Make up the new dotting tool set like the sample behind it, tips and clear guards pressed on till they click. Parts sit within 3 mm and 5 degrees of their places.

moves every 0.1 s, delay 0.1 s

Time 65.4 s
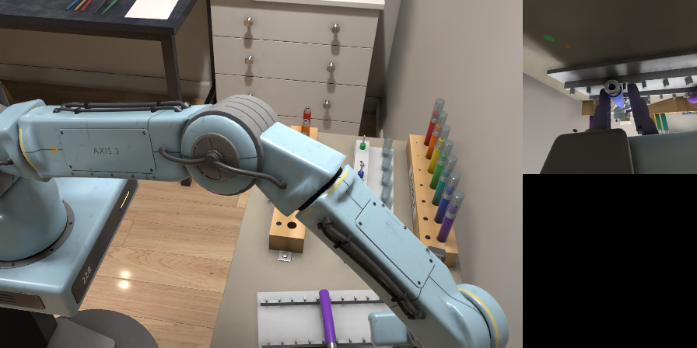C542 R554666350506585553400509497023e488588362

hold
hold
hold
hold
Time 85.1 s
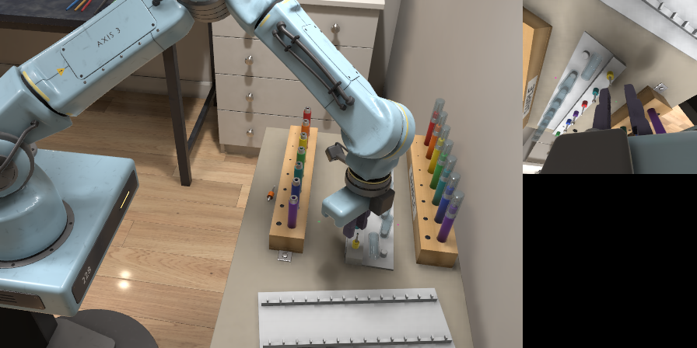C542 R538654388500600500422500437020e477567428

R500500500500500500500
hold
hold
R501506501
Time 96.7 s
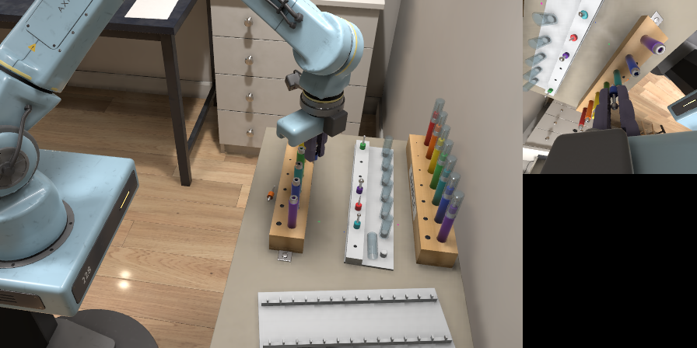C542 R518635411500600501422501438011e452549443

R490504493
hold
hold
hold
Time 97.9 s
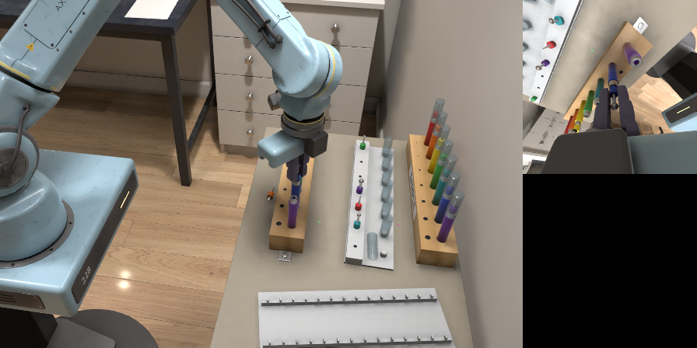C542 R512641407500600500422500438011e452549443

R500508500
R500506500
R500503500
R500500500
R500499500
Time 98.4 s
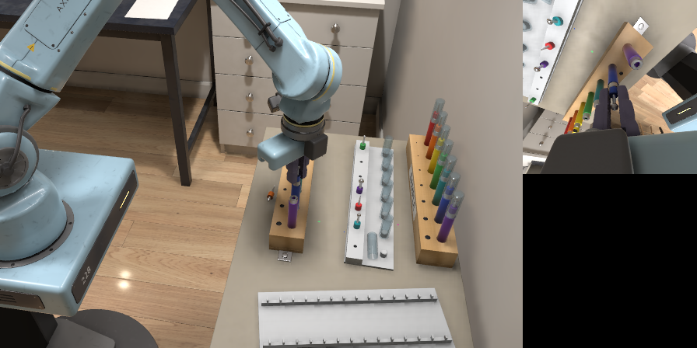C542 R512642407500600500422500438011e453549443

hold
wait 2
R501500501500500500510
R501500502500500500509
R501500502
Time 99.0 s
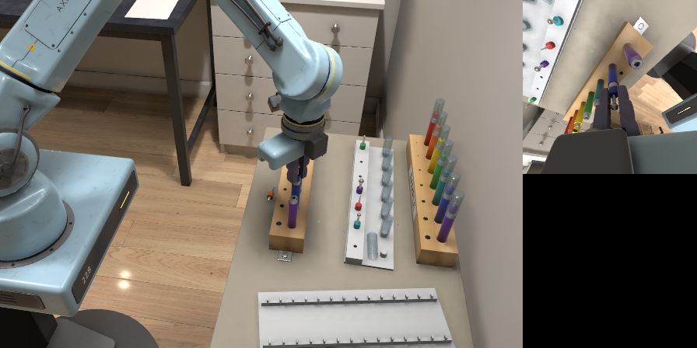C542 R512641407500600500422500438011e453549443

hold
hold
hold
hold
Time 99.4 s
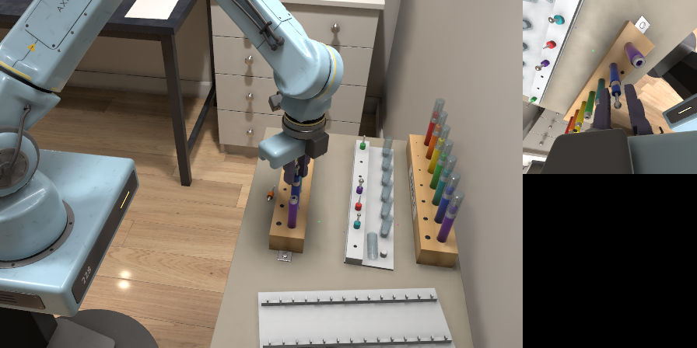C542 R513641407500600500422500438020e453549443

hold
hold
hold
hold
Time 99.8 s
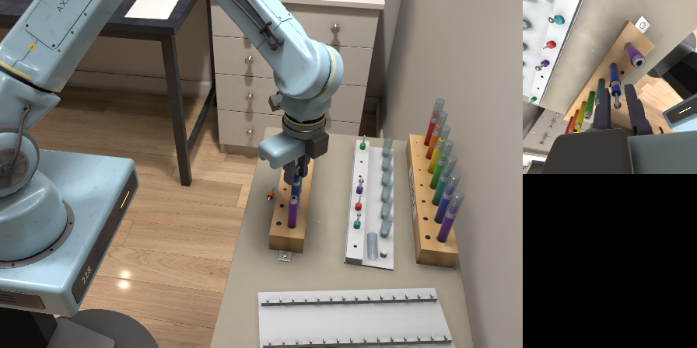C542 R513641407500600500422500438020e453549443

hold
hold
hold
R500491500
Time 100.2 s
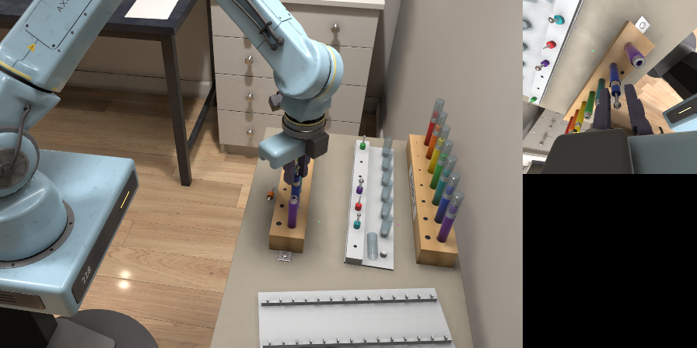C542 R513641407500600500422500438020e453549443

R500481500
R500473500
R502470500e489489497
R513475497
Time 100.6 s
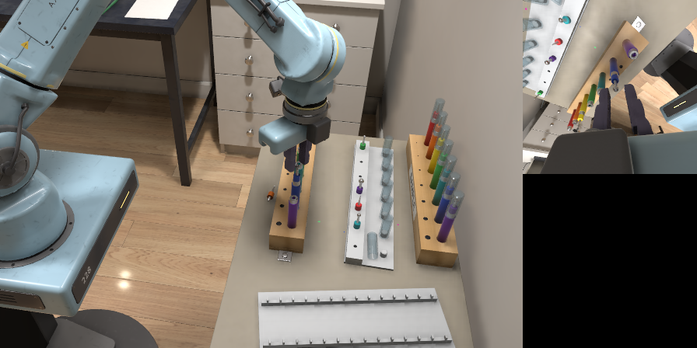C542 R513633407500600500422500438020e449545441

R525485494
R531508492
R532528493
R531538493
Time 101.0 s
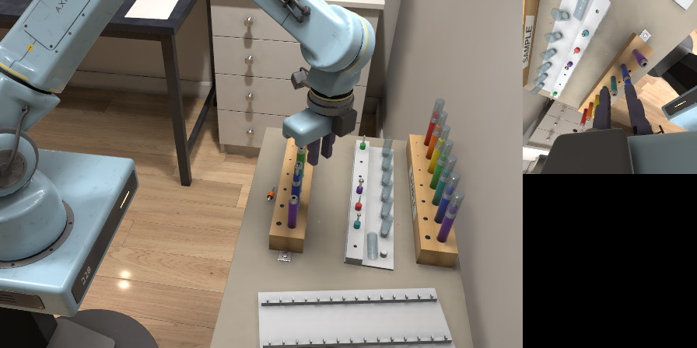C542 R523631405500600500422500438020e454548439

R530541492
R528540493e531535495
R526537494e527534495
R519528496e520526495
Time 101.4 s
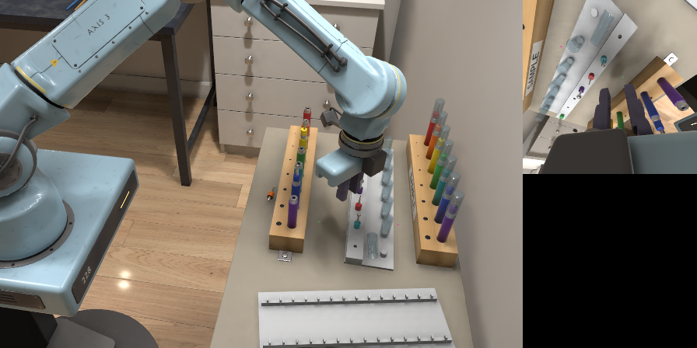C542 R538649401500600500422500437020e472566436

R513518497e513517495
R507509499e507509497
R502503499e503503499
hold
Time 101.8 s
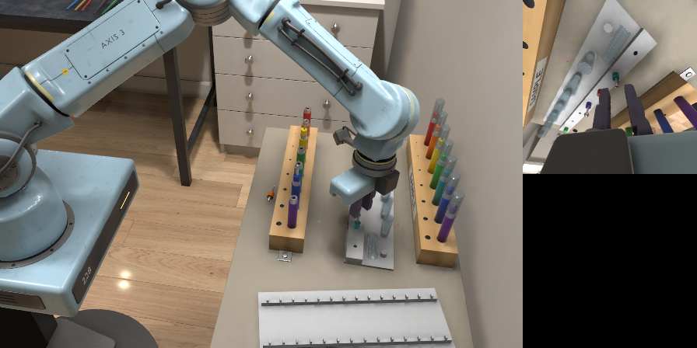C542 R541654400500600500422500437020e475570434

hold
R500507500
R499514500
R499517500501500500500
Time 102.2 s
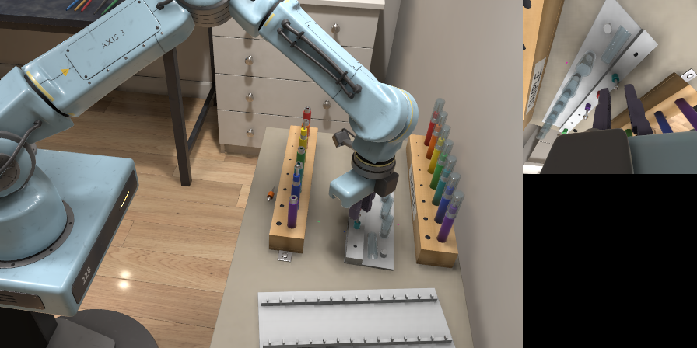C542 R541656400500600500422500437020e476571434

R499515500
R500513500
R500511500
R499506499
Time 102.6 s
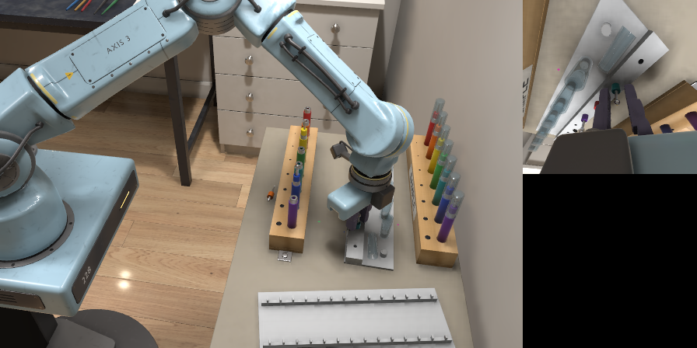C542 R541663400500600500422500437020e477574434

R498502498
hold
hold
R500499500500500500480
hold
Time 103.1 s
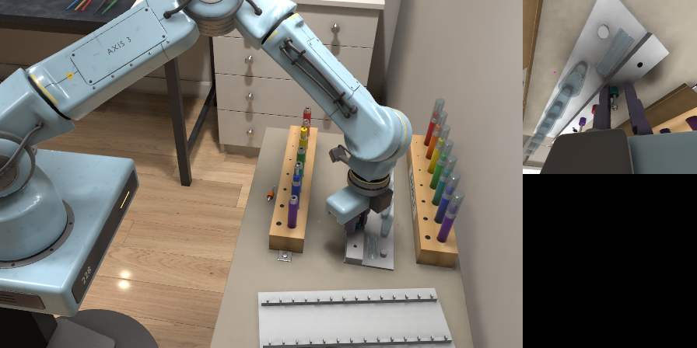C542 R541664400500600500422500437020e478575434

hold
hold
hold
hold
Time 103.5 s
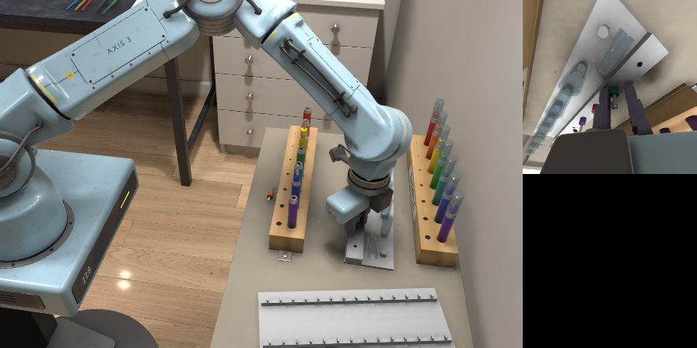C542 R541664400500600500422500437018e478575434

hold
hold
hold
hold
R500489500
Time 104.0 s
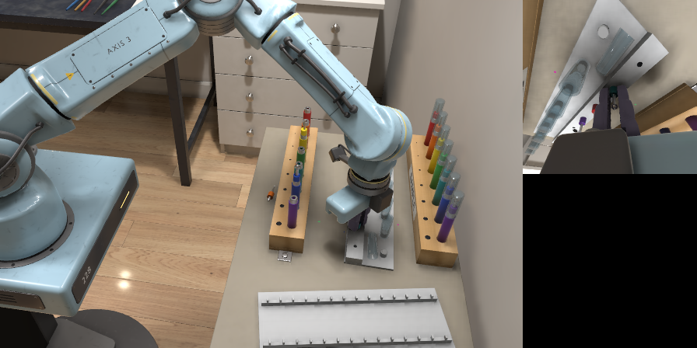C542 R541664400500600500422500437011e478575434

R500477500
R499465501e490483501
R498458502
R492455506
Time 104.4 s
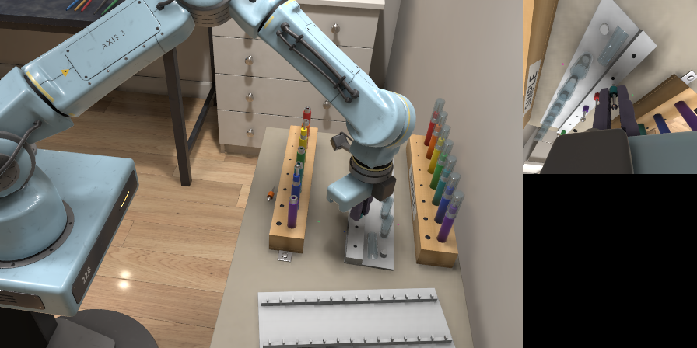C542 R540654400501600500422501438011e475570434

R483457511
R472465519
R463474525e463472520
R459490527499500500500
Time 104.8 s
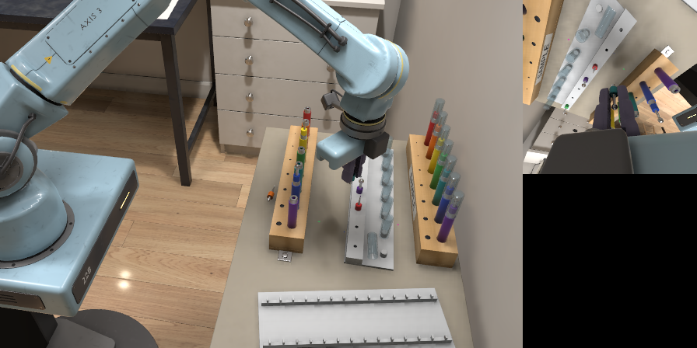C542 R533636405501600501422501437011e464556437

R460504527
R468509521
R478508514
R490505507
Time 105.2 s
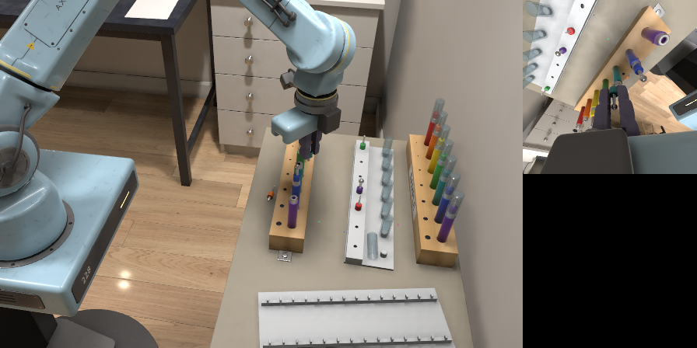C542 R516636416501600500422501438011e450549446

hold
hold
hold
R500502500
